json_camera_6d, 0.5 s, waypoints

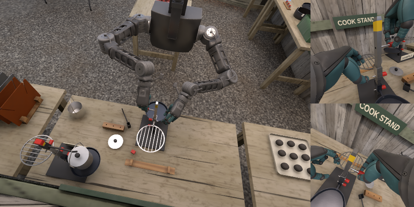R -45 27 869, 6 55 83, -21 82 -53, 3, tips 16 34 124, 16 59 126, 7 45 63, -10 43 56. L 56 84 925, -58 57 59, 16 -63 76, 46, tips 15 -16 124, 23 -77 125, 6 -77 125, -10 -40 66. Base. Camera 1063, 7 -53 -84
{"right": {"position": [-0.045, 0.027, 0.869], "rotation": [0.976, 0.140, -0.166, -0.208, 0.820, -0.533], "gripper": 0.003, "thumb": [0.016, 0.034, 0.124], "index": [0.016, 0.059, 0.126], "middle": [0.007, 0.045, 0.063], "ring": [-0.010, 0.043, 0.056]}, "left": {"position": [0.056, 0.084, 0.925], "rotation": [-0.799, -0.533, -0.277, 0.157, -0.629, 0.761], "gripper": 0.046, "thumb": [0.015, -0.016, 0.124], "index": [0.023, -0.077, 0.125], "middle": [0.006, -0.077, 0.125], "ring": [-0.010, -0.040, 0.066]}, "base": [0.000, 0.000, 0.000]}

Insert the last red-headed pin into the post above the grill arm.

{"right": {"position": [-0.033, 0.029, 0.869], "rotation": [0.976, 0.140, -0.166, -0.208, 0.820, -0.533], "gripper": 0.000, "thumb": [0.017, 0.045, 0.121], "index": [0.018, 0.048, 0.122], "middle": [0.007, 0.045, 0.063], "ring": [-0.010, 0.043, 0.056]}, "left": {"position": [0.056, 0.084, 0.925], "rotation": [-0.799, -0.533, -0.276, 0.157, -0.629, 0.761], "gripper": 0.046, "thumb": [0.015, -0.016, 0.124], "index": [0.024, -0.078, 0.125], "middle": [0.006, -0.078, 0.125], "ring": [-0.010, -0.040, 0.066]}, "base": [0.000, 0.000, 0.000]}
